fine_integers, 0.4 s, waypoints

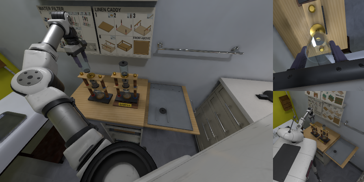R 877 104 361, 0 -1 -100, -84 55 0, 57. Base. Head -21 47. Camera 245 -28 673, 64 -24 -73, -36 -93 0
87697,10442,36134,14955,-27598,70,5677,0,0,0,-3667,8203

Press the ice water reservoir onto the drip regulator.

86824,9055,34118,14704,-27714,21,4893,-2,-39,-6,-3667,8203
